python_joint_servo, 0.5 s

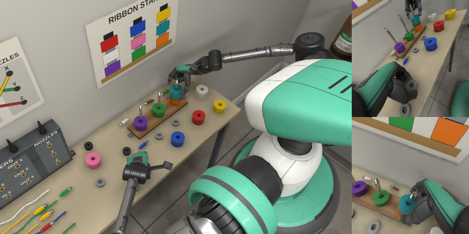R joints 82 60 -103 99 61 -31 62, 542 -197 109, 0 37 -93, 100 -1 0, 46, tips 15 5 125, 15 88 125, 6 44 74, -10 40 66, -21 39 60. L joints 27 64 -58 122 48 -42 25, 364 132 37, -10 -14 -98, -83 56 1, 17, tips 15 -24 124, 16 -69 126, 6 -44 65, -9 -41 58, -21 -40 53. Torso joints 362. Base. Camera -37 484 1081, 39 -46 -80, -71 -70 7
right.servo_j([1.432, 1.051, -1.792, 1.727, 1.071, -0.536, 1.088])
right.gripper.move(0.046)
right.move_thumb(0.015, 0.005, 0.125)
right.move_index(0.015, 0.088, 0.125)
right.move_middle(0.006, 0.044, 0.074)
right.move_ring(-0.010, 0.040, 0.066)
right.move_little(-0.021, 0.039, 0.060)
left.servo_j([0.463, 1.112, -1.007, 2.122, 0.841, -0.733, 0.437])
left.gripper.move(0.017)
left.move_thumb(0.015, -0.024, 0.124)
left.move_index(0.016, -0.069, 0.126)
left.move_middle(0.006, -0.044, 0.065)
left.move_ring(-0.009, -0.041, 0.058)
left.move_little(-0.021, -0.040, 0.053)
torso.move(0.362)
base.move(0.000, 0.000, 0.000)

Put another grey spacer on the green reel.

right.servo_j([1.586, 1.100, -1.729, 1.932, 1.027, -0.842, 1.282])
right.gripper.move(0.042)
right.move_thumb(0.015, 0.009, 0.125)
right.move_index(0.015, 0.083, 0.125)
right.move_ring(-0.010, 0.040, 0.065)
right.move_little(-0.021, 0.039, 0.059)
left.servo_j([0.724, 0.925, -0.972, 2.013, 1.012, -0.988, 0.392])
left.gripper.move(0.002)
left.move_thumb(0.015, -0.030, 0.123)
left.move_index(0.016, -0.062, 0.124)
left.move_middle(0.006, -0.045, 0.065)
left.move_ring(-0.010, -0.042, 0.057)
left.move_little(-0.021, -0.041, 0.052)
torso.move(0.363)
